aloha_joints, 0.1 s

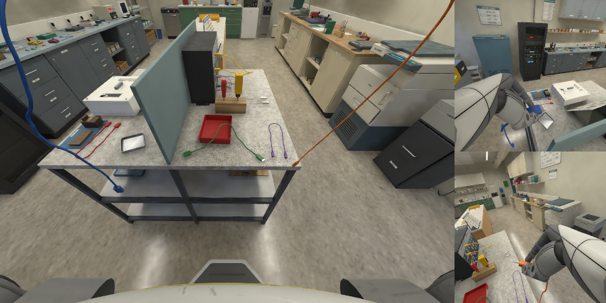R joints 150 103 -102 108 -84 81 -86, 492 -331 1422, 47 48 -74, 71 -71 0, 2, tips 16 35 135, 18 57 136, 7 48 67, -11 47 60. L joints 157 78 -107 109 -85 115 -37, 451 291 1422, 59 -1 -81, 0 -100 0, 6, tips 16 -36 134, 17 -67 136, 7 -49 67, -11 -47 60. Torso joints 713. Base. Head 0 48. Camera 131 1 1410, 67 0 -74, 0 -100 0
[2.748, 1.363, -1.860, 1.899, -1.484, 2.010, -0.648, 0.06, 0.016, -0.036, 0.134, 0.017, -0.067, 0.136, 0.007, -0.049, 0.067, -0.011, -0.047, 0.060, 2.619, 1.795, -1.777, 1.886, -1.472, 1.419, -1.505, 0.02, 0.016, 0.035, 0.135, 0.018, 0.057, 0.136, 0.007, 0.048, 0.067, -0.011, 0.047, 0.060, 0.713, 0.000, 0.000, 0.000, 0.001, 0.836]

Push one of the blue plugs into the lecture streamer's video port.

[2.750, 1.361, -1.859, 1.899, -1.481, 2.013, -0.645, 0.00, 0.017, -0.052, 0.129, 0.019, -0.052, 0.131, 0.007, -0.049, 0.067, -0.011, -0.047, 0.060, 2.620, 1.799, -1.776, 1.887, -1.471, 1.421, -1.508, 0.00, 0.016, 0.051, 0.130, 0.020, 0.042, 0.130, 0.007, 0.048, 0.067, -0.011, 0.047, 0.060, 0.713, 0.004, -0.053, 0.000, 0.001, 0.833]
